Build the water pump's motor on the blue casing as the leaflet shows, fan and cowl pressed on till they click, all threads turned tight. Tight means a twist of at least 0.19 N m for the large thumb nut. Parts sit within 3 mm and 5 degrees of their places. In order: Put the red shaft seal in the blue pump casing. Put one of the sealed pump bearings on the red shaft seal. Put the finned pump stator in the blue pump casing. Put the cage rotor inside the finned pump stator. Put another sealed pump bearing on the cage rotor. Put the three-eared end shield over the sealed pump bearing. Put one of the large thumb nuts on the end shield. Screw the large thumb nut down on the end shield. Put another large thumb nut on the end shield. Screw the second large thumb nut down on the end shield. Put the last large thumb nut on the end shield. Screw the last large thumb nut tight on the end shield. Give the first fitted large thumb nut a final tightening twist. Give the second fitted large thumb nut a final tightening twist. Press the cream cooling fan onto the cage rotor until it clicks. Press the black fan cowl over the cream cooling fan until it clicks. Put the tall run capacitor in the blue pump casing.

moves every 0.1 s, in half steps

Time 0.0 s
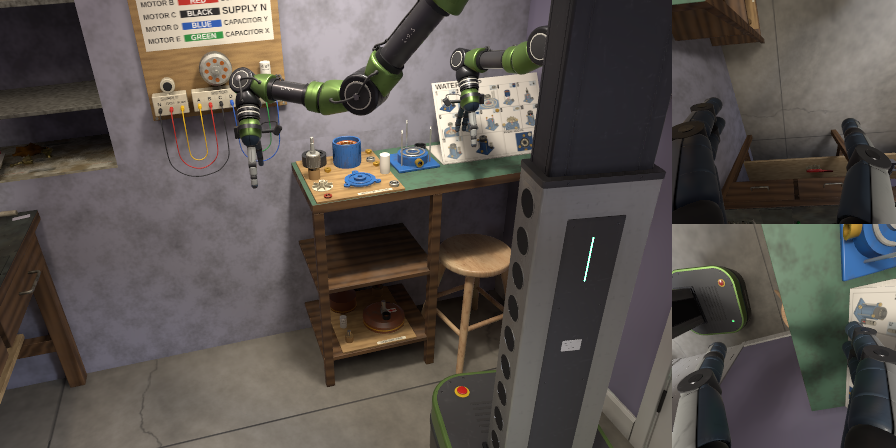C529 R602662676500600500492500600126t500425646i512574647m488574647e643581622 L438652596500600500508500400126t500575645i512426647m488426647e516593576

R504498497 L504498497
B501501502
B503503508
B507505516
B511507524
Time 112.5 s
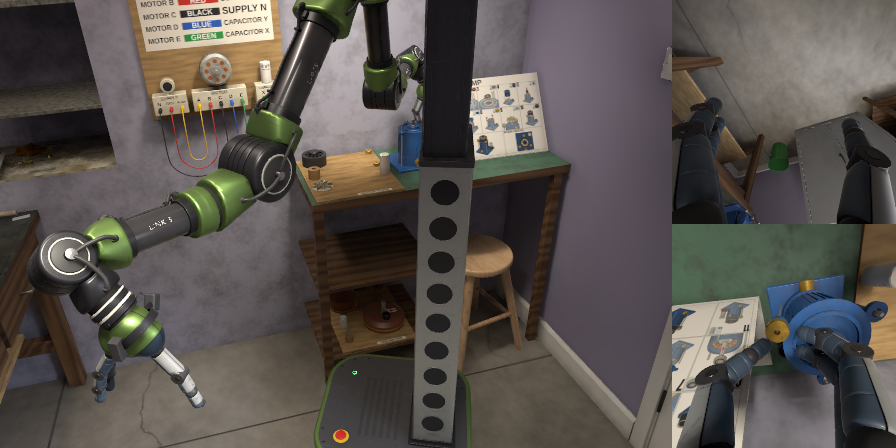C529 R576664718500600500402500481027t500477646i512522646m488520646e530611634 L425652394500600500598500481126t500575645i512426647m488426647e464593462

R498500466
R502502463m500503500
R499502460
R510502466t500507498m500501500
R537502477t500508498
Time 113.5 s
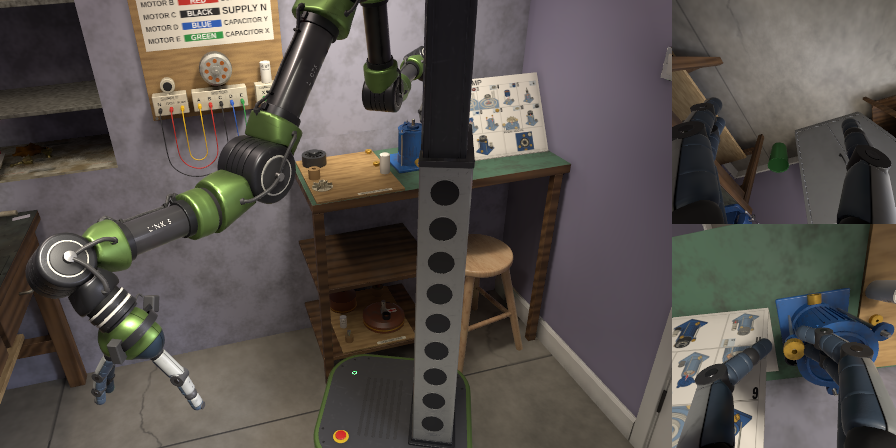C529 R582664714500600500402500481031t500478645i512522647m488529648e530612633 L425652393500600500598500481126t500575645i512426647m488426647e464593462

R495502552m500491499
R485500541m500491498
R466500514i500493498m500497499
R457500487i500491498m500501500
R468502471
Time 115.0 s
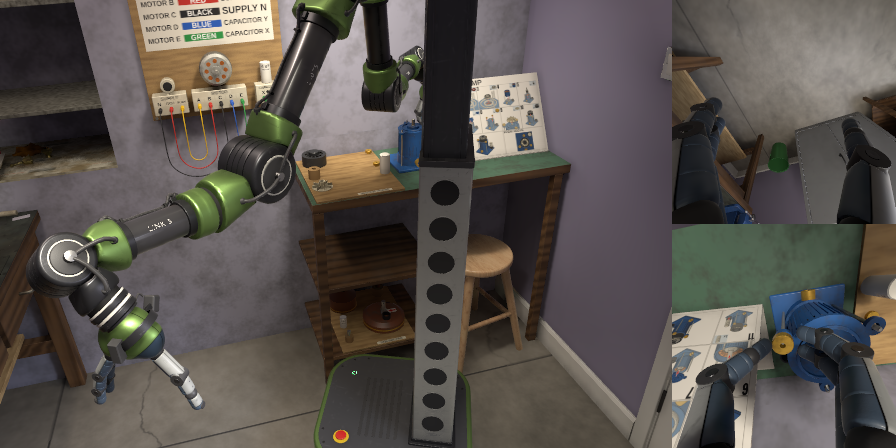C529 R579664715500600500402500481026t500479645i512522646m488522647e530612632 L425652394500600500598500481126t500575645i512426647m488426647e464593462

Rt500501500
Rt500498500
R502498500t500496501i500502500m500502500
R502478502
R498456502t500497500
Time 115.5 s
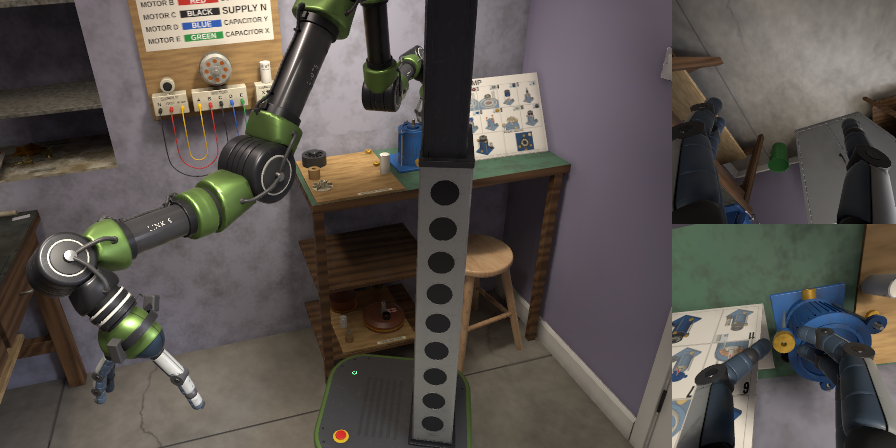C529 R579663715500600500402500481030t500477645i512523646m488523647e530612632 L425652394500600500598500481126t500575645i512426647m488426647e464593462

R474442501500498500500t500498500
R440444496498494500500
R407464492498492500500
R385488492500490500500
R375512492500490502500
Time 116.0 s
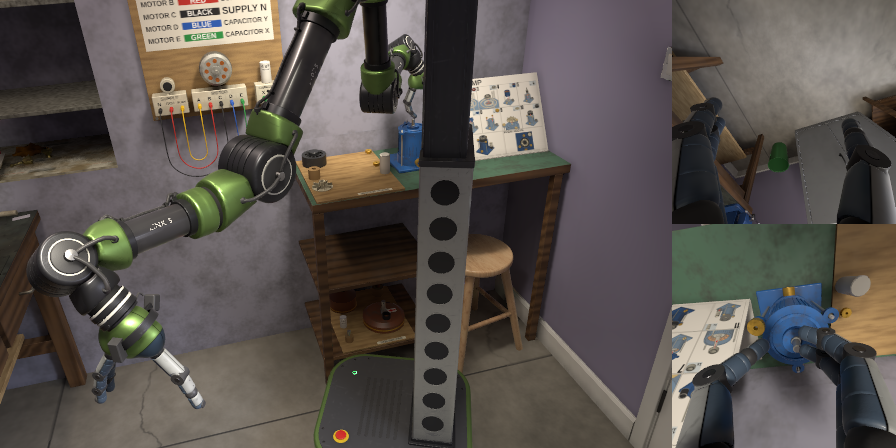C529 R566654715500600500403500477032t500475645i512524646m488524647e527612629 L425652394500600500598500481126t500575645i512426647m488426647e464593462

R373532492500490502500
R379550491498490502500
R385564492500490502500
R397582494500490502500
R410594494500492502500
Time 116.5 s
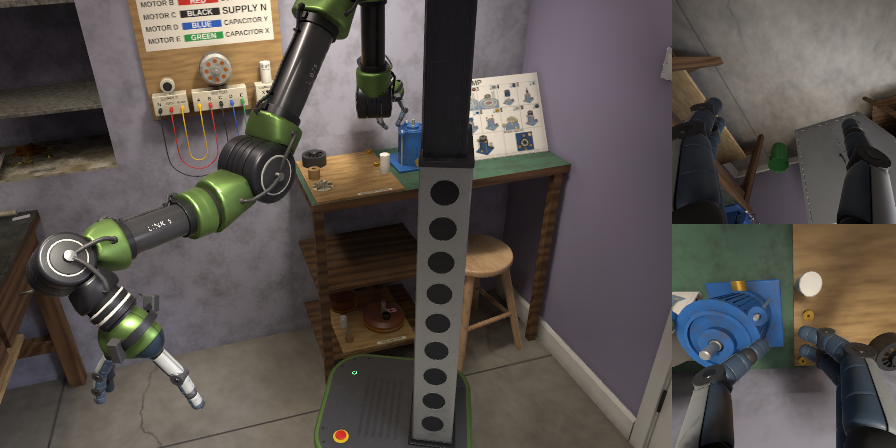C529 R541664713500600500404500470032t500475645i512524646m488524647e523613622 L425652394500600500598500481126t500575645i512426647m488426647e464593462

R428606495500494502500
R446610495
R467600498500496502500
R484582499
R494552501
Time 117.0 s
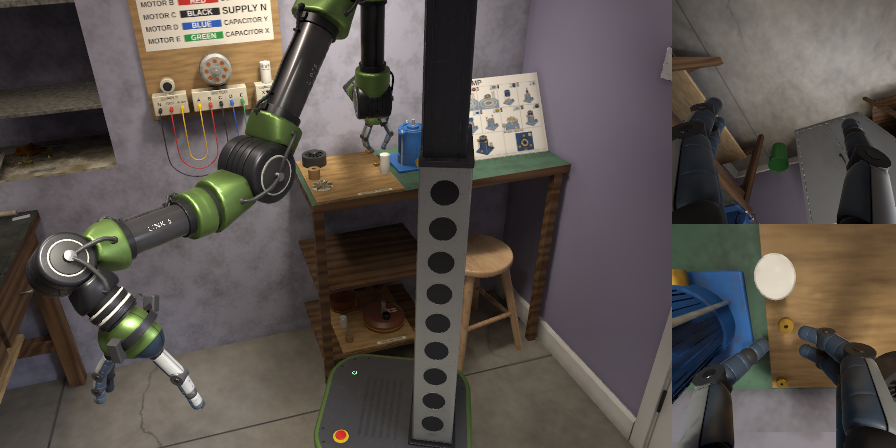C529 R530684712500600500406500467032t500475645i512524646m488524647e522613622 L425652394500600500598500481126t500575645i512426647m488426647e464593462

R500526500500500500500
hold
hold
hold
R502518502
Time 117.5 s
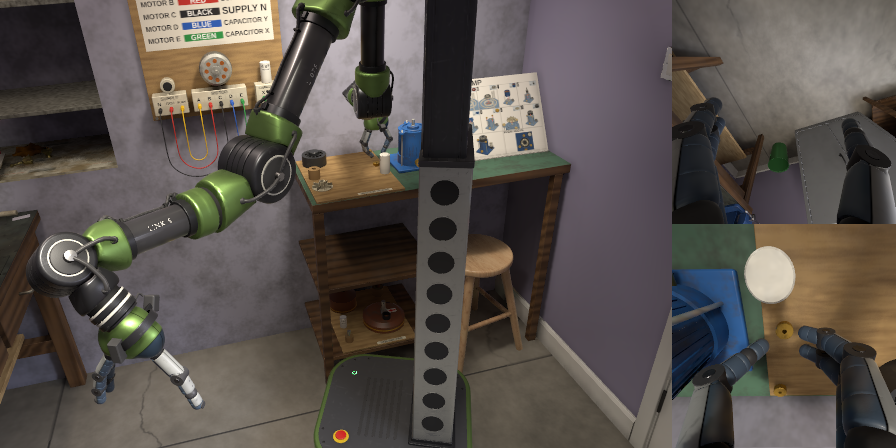C529 R530688712500600500406500467032t500475645i512524646m488524647e522613623 L425652394500600500598500481126t500575645i512426647m488426647e464593462

R502534502
R502544502
R502544502
R502538500
R502530500
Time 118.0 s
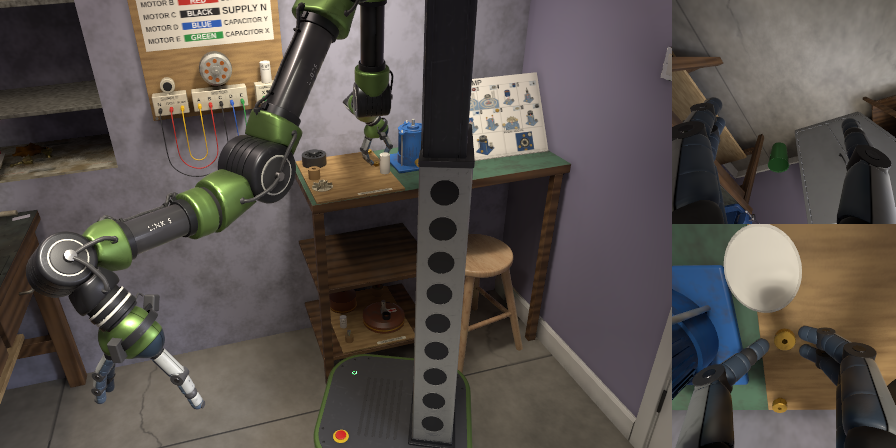C529 R530696712500600500406500467032t500475645i512524646m488524647e522613625 L425652394500600500598500481126t500575645i512426647m488426647e464593462

R500518500
R500510502
hold
hold
hold
Rt500504500i500496500m500495500
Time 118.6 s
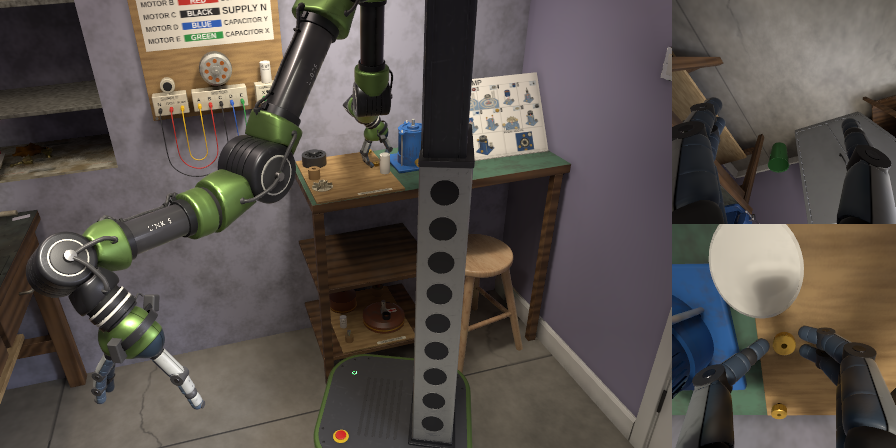C529 R530698712500600500406500467032t500475645i512524646m488524647e522613626 L425652394500600500598500481126t500575645i512426647m488426647e464593462

Rt500512500i500488500m500488500
Rt500509500i500491500m500491500
Rt500504499i500497499m500497499
Rt500506497i500496498m500495498
Rt500508496i500494497m500494497
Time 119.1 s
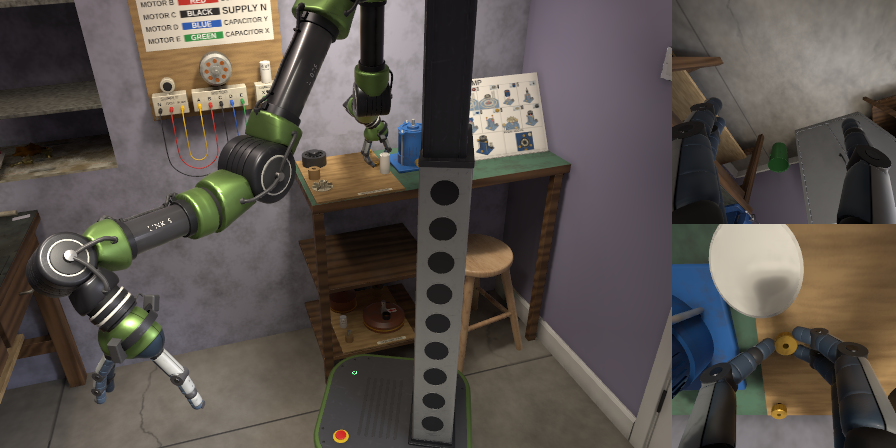C529 R530697712500600500406500467017t500483645i512517646m488517647e522613626 L425652394500600500598500481126t500575645i512426647m488426647e464593462

Ri500494498
Rt500507498i500494498m500494498
Rm500494498
hold
hold
